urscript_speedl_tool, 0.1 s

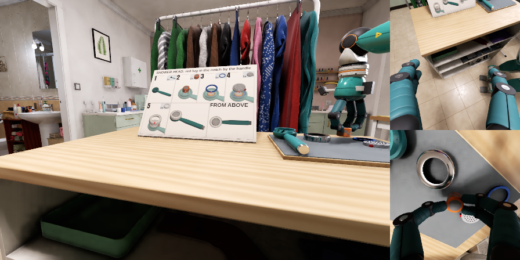R 424 79 478, 0 100 1, 92 0 40, 23, tips 0 -22 129, 12 18 131, -12 18 131. L -421 -105 62, 46 66 60, 75 6 -65, 126, tips 0 75 145, 12 -74 147, -12 -74 147. Base. Head -45 9. Camera 984, 0 16 99, 100 0 0

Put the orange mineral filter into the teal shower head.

speedl(in_tool([0.114, -0.106, -0.057, 0.00, 0.00, 0.00]), a=5) # right
rq_move(238) # right
set_thumb([0.000, 0.000, 0.000]) # right
set_index([0.000, 0.000, 0.000]) # right
set_middle([0.000, 0.000, 0.000]) # right
speedl(in_tool([0.000, 0.000, 0.000, 0.00, 0.00, 0.00]), a=5) # left
rq_move(0) # left
set_thumb([0.000, 0.000, 0.000]) # left
set_index([0.000, 0.000, 0.000]) # left
set_middle([0.000, 0.000, 0.000]) # left
set_base([0.000, 0.000, 0.00])
set_head([0.00, 0.00])
